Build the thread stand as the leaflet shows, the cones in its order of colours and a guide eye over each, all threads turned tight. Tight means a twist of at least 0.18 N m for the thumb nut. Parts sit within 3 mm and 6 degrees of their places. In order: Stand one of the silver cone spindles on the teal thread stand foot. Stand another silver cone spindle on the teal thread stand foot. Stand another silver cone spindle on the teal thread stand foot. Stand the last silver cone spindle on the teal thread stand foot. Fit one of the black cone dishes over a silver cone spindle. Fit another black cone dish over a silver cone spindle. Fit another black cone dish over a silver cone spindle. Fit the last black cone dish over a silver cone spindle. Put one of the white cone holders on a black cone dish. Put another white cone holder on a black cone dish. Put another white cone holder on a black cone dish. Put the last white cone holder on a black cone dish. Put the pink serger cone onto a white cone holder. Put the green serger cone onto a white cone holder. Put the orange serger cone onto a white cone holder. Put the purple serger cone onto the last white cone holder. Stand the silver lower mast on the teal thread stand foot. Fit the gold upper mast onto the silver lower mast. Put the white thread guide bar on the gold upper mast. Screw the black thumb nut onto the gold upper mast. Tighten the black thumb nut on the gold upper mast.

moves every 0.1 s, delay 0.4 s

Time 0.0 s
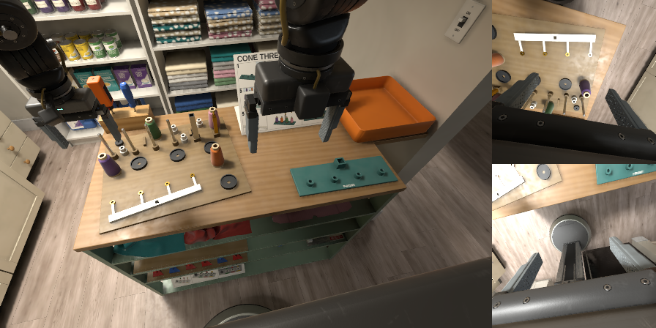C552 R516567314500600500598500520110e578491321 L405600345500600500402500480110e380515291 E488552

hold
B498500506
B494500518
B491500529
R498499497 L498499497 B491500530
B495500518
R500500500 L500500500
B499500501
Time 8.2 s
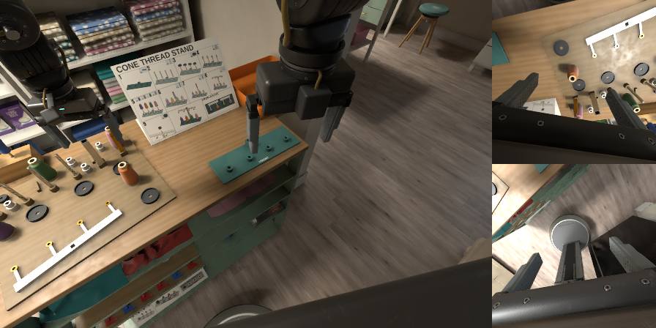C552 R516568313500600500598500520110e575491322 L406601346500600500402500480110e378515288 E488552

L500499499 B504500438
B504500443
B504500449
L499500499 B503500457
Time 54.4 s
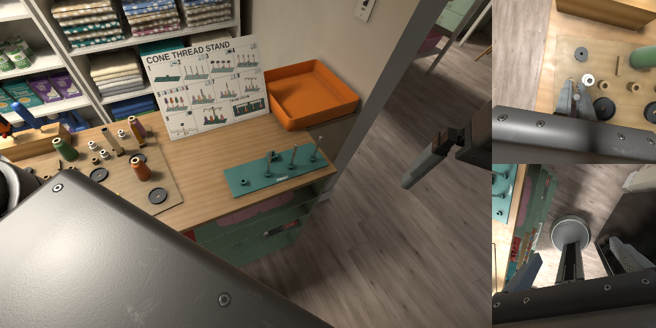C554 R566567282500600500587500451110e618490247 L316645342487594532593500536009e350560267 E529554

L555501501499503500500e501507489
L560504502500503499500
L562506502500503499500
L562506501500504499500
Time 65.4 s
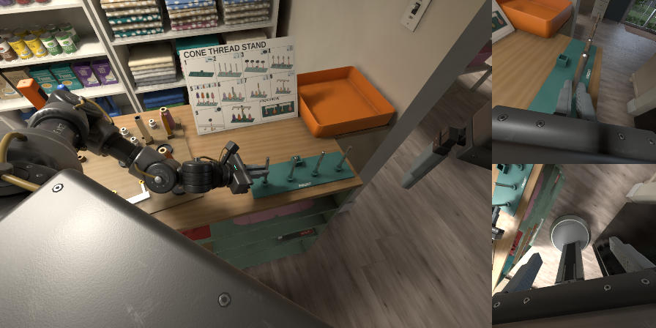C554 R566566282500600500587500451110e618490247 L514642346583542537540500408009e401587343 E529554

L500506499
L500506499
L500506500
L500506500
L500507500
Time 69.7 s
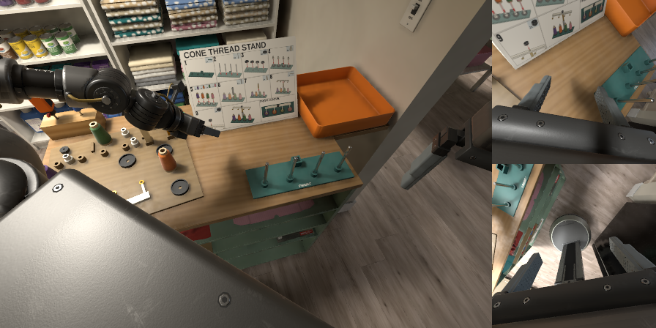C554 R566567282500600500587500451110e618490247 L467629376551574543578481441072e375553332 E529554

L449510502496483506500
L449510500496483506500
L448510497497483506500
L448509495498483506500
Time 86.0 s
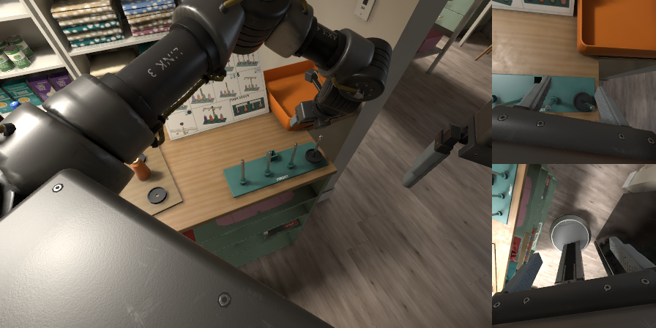C554 R566566282500600500587500451110e617490246 L543623378490586550598499520072e497531344 E529554

L424508509498493500500
L425508506499493500500e438499514
L423508504499493500500e437500510
L424508501499493500500e437501506
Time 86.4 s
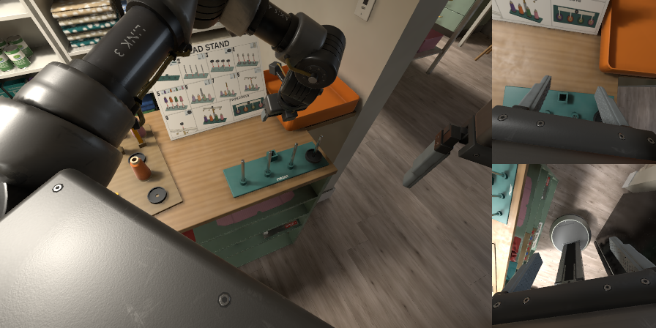C554 R566566282500600500587500451110e617490246 L521621382487586548596499527072e478526352 E529554

L424508498499492500500e433506503
L425508495500493500500
L425508493500493500500
L426508490500493500500
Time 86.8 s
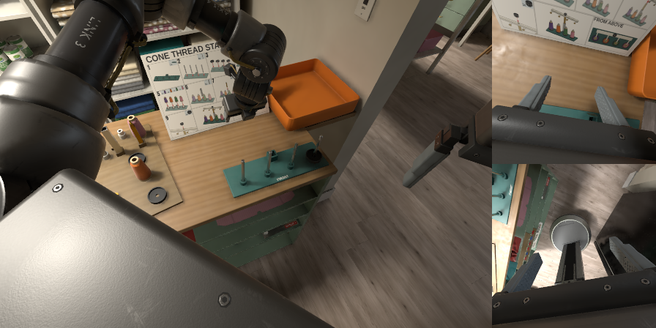C554 R566566282500600500587500451110e618490246 L493624386483587546593499536072e454526358 E529554

L426508487499492501500
L425508484499492501500
L426508481500493501500e431513471
L428508478500493500500e431515464
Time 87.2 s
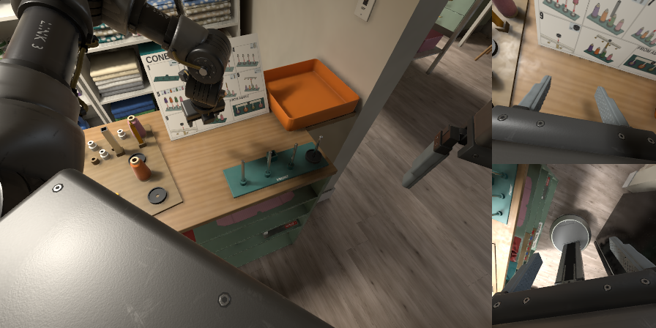C554 R566566282500600500587500451110e618490246 L460628384479588543589499545072e428529358 E529554

L429509475500493500500e428526455
L430509473500492500500e427539446
L430509470500492501500e430544435
L431508468500493501500e438541428
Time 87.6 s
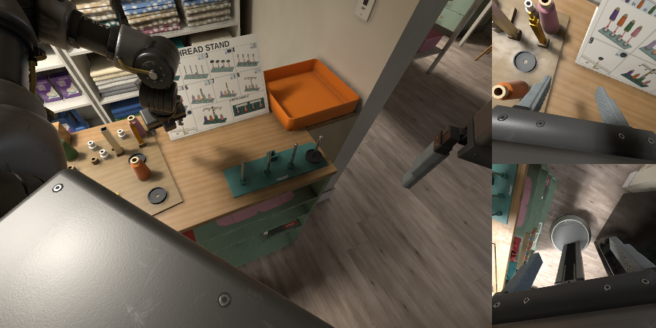C554 R566566282500600500587500451110e618490246 L435630380475588540585500553072e400534350 E529554

L433508465501493501500e448530424
L434508462501493501500e456515421
L434507460501493501500e466495422
L435506459501493501500e473484423
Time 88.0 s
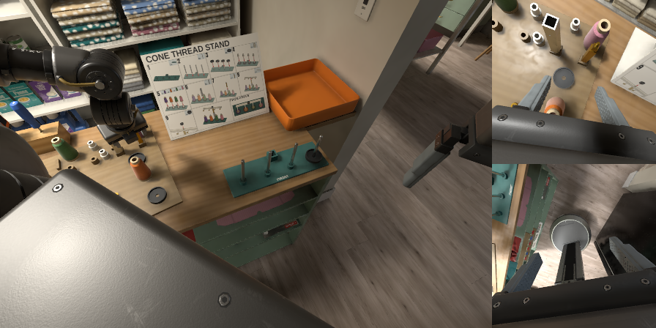C554 R566566282500600500587500451110e618490246 L404634369471588537579500562072e373547329 E529554

L437505458501493501500e480484424
L439508456501493501500e487491423
L443513455501494501500e492501424
L449518457501494501500e498509432
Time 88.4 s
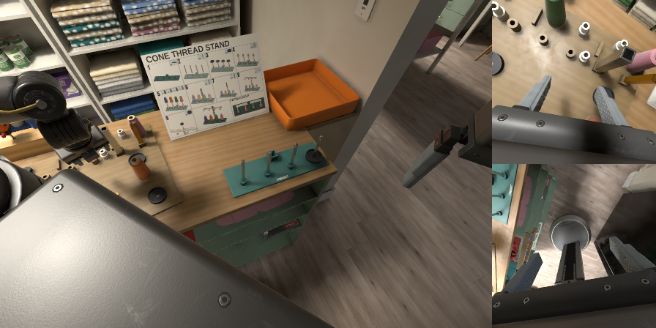C554 R566566282500600500587500451110e618490246 L379637354467588535573500569072e355554299 E529554

L458522463501495500500e502514444
L471524474
L484522485500499500500
L494516494
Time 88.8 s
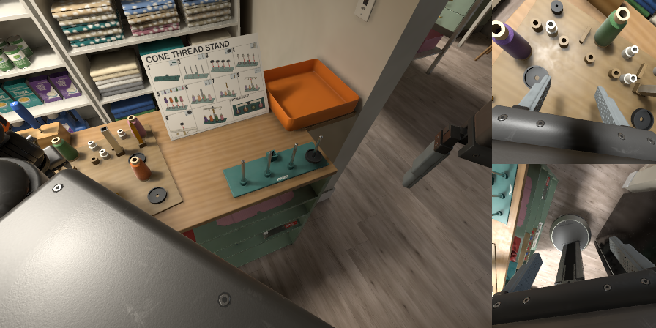C554 R566566282500600500587500451110e618490246 L355641338463587532566500575072e349550270 E529554

L499508498
L500502500
hold
hold
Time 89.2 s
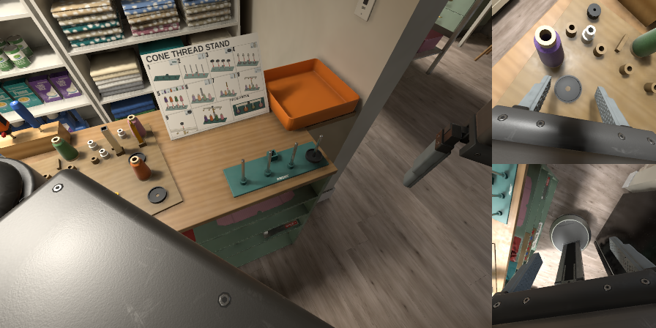C554 R566565282500600500587500451110e618489246 L343649327462587531563500578072e350555255 E529554

hold
L500508500
L500516500
L500521500e502518499
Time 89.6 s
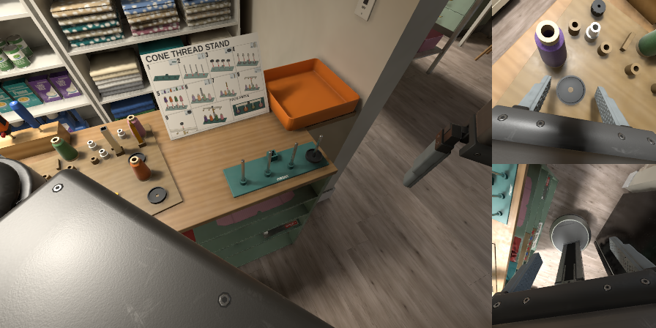C554 R566566282500600500587500451110e618489246 L342651327461587531562500578072e350556254 E529554

L501521500e502517500
L501517499
L500512499
L500505500
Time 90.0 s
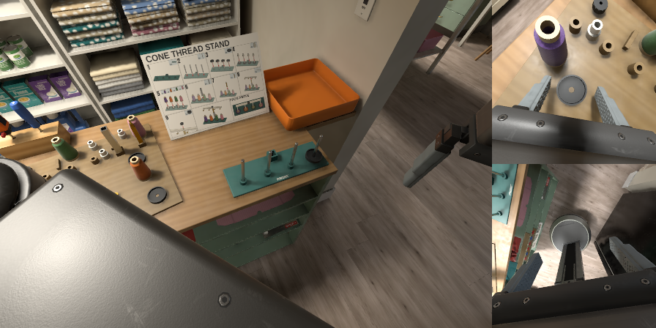C554 R566566282500600500587500451110e617489246 L342654327461587531562500578072e350557255 E529554

hold
hold
L500500499500499500460
L500500499500499500460
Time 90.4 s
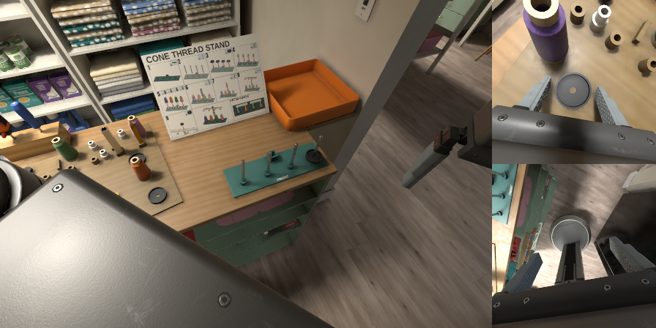C554 R566566282500600500587500451110e618490246 L342661326461587531563500578072e351563255 E529554

L500500500500500500460
L500500500500500500460
L500500500500500500460
L500500500500500500490
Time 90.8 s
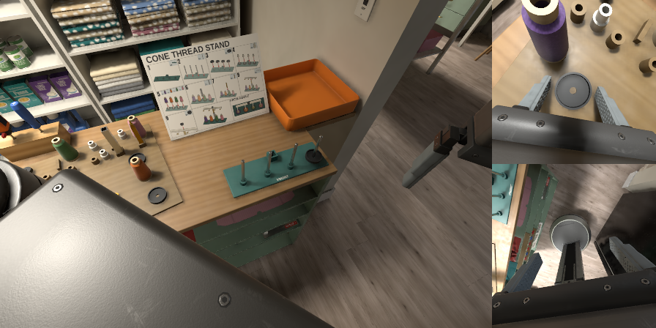C554 R566566282500600500587500451110e618490246 L342662326461587531562500578072e351563255 E529554

L500500500500500500490
L500500500500500500490
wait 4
L503490502
L507481506500501500500
L517474516500502500500
L528474526500503500500e496488530
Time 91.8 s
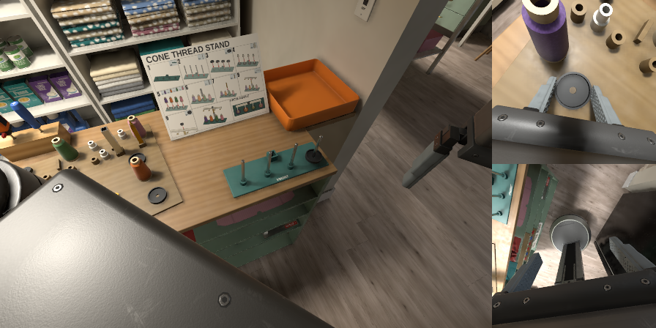C554 R566566282500600500587500451110e618490246 L342662326461587531562500578056e351563255 E529554

L540475536499505500500e496490547
L547477541499506499500e500491558
L552479543499506499500e506491569
L555481543499506499500e511491575
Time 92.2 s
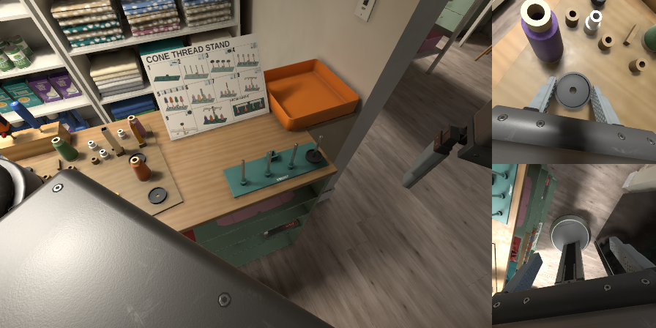C554 R566566282500600500587500451110e618490246 L345656329462587532563500578056e350560258 E529554

L559483542499507500500e518492580
L561484541499507500500e524496579
L562485539499507500500
L562486536499507500500
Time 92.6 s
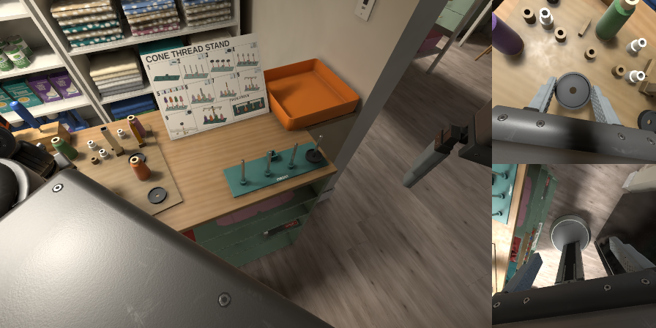C554 R566566282500600500587500451110e618490246 L362646343465587534568499573056e350556277 E529554

L565487533499508500500
L567487530499508500500
L568488526500507499500e552487561
L570488524500507499500e558482557
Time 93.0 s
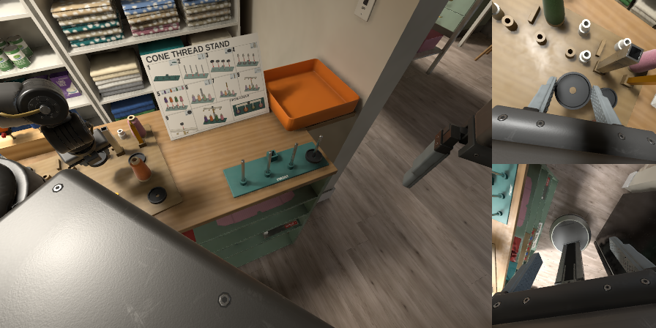C554 R566566282500600500587500451110e618490246 L384640359468588536575500566056e358553307 E529554

L570488521500508499500e564473552
L571489518499508500500e568470546
L571489515500508500500e572469539
L572489512500508500500e576471532
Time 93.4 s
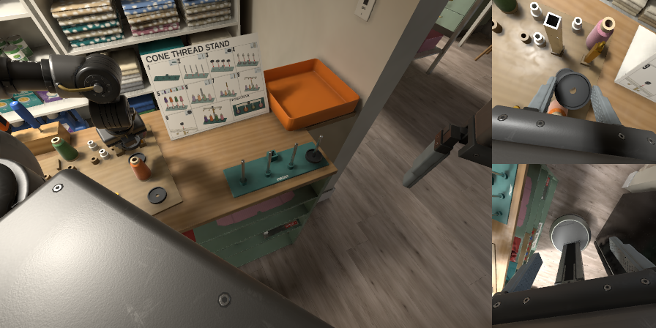C554 R566566282500600500587500451110e618490246 L410636371473588538581500558056e376550333 E529554

L572490508500508500500e572475524
L573489505500508499500e573478517
L573489501500508499500e574477510
L574489498501508500500
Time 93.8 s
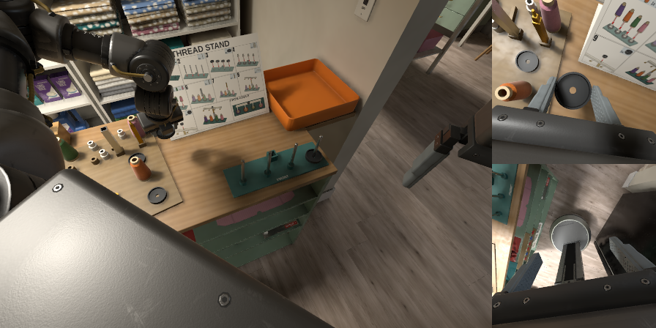C554 R566566282500600500587500451110e618490246 L437631378477588541587500550056e402540351 E529554

L572490494501507500500
L574490491501507500500e569488496
L573490489500508500500e571484489
L572490487501508500500e567486485
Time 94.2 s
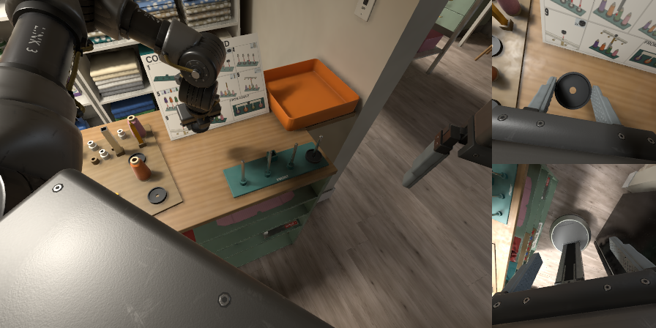C554 R566566282500600500587500451110e618490246 L465627381482588543591499541056e430530359 E529554

L571491484501507500500e562494483
L570492481501507500500e558499481
L566496480501507500500e555502479
L563501479501507500500e552507478
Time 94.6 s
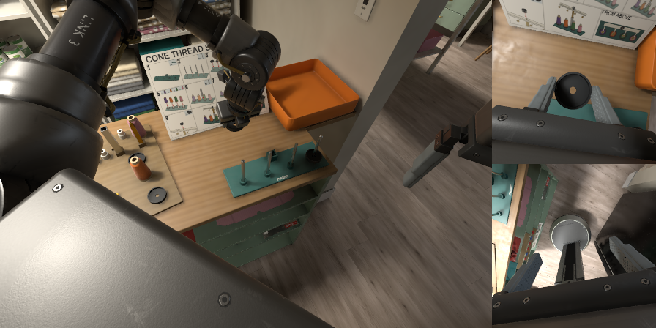C554 R566566282500600500587500451110e617490246 L493624378485588546595500531056e458525357 E529554

L552509482501505500500e545512480
L538516486501504500500
L522519492
L510518496500501499500
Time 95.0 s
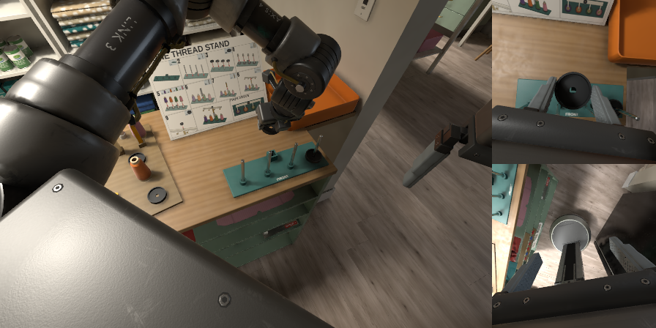C554 R566566282500600500587500451110e617490246 L520620372489587548597500522056e481523350 E529554

L502511499
hold
hold
hold
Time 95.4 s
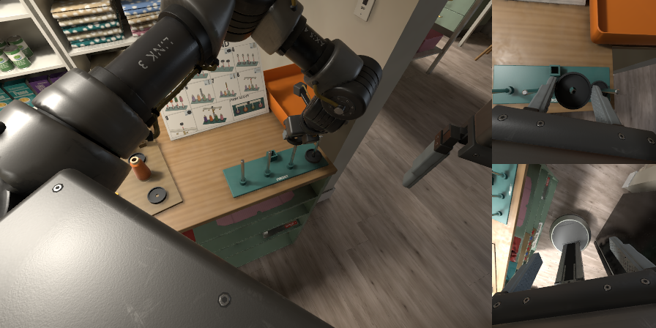C554 R566566282500600500587500451110e617490246 L536626366491587549599500517056e495529344 E529554

hold
L500503500
L500509500
L500518500
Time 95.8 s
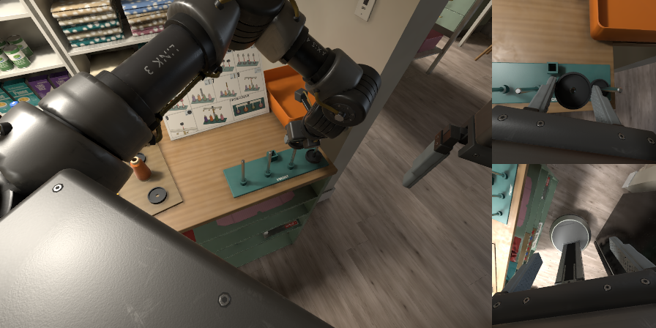C554 R566566282500600500587500451110e618490246 L537629365492587549599499517056e497531344 E529554

L500527500
L499538500
L499545500
L500547499
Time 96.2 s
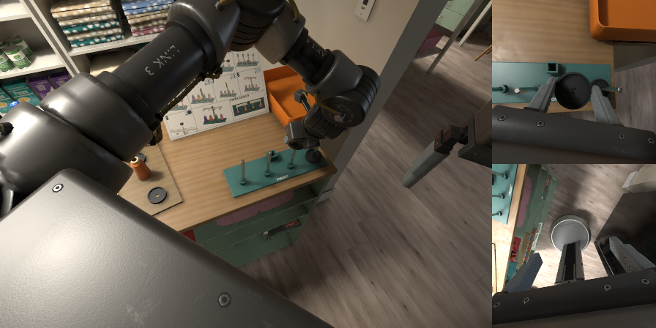C554 R566566282500600500587500451110e617490246 L537630366492587549599499517056e497532344 E529554

L500542500
L500532499
L500521500e500522499
L500511500e499514500
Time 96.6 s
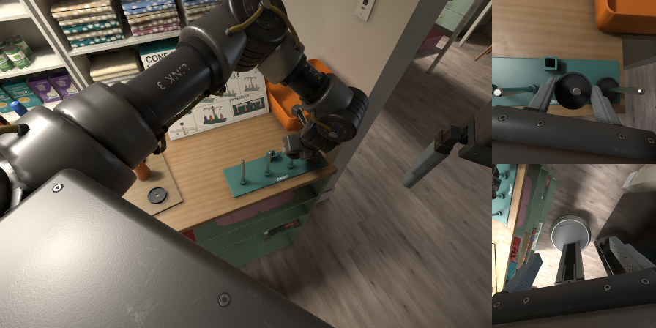C554 R566566282500600500587500451110e617490246 L537643366492587549599500517056e499543344 E529554

Le498508501
hold
hold
hold
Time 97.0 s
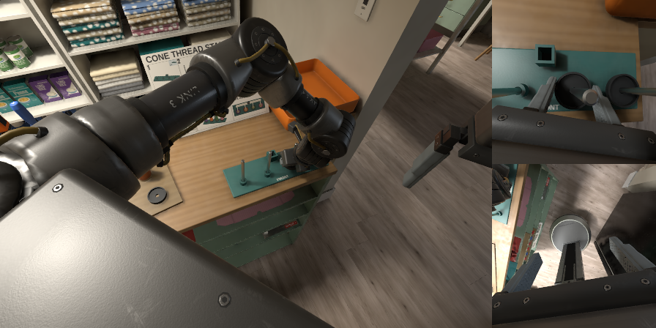C554 R566566282500600500587500451110e617490246 L537657365492587549599499517056e500554343 E529554

L500501500500500500513
hold
hold
hold
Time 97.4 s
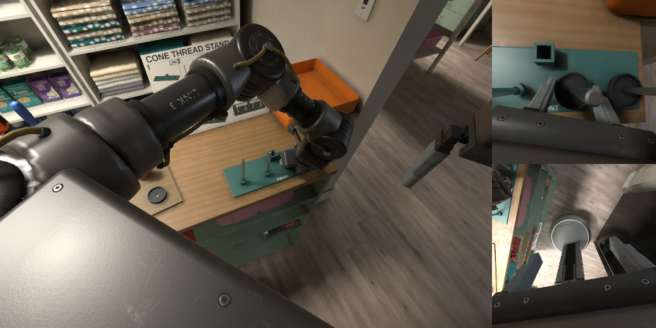C554 R566566282500600500587500451110e617490246 L537657366492587549599499517056e500556344 E529554

L499492499
L499480499
L499464501
L497450502500501500500
